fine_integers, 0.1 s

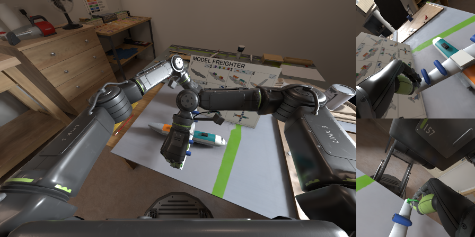R 256 -2 109, -7 4 -100, -94 32 8, 0, tips 16 40 124, 17 53 125, 7 45 63, -10 43 56, -22 42 51. L 553 -82 107, 0 0 -100, 24 97 0, 0, tips 15 -42 123, 24 -51 125, 6 -50 125, -10 -42 60, -21 -41 54. Base. Head 0 49. Camera 101 -1 532, 65 0 -76, 0 -100 0
25635,-232,10933,18075,-25226,-1116,0,1617,3952,12368,1684,5348,12523,650,4511,6254,-995,4314,5576,-2172,4154,5101,55329,-8222,10654,3763,31164,9,0,1545,-4227,12343,2414,-5055,12529,617,-4985,12510,-1003,-4176,6000,-2129,-4060,5430,0,0,0,-11,8598

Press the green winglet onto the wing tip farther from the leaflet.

25526,-80,10647,18074,-25228,-1109,29,1717,4952,12068,1781,4294,12144,649,4508,6238,-1008,4343,5554,-2119,4110,5138,55249,-8284,9631,3774,31162,17,0,1550,-4492,12297,2342,-4844,12451,560,-4862,12437,-1027,-4160,5925,-2089,-4065,5441,-1,6,0,-15,8598
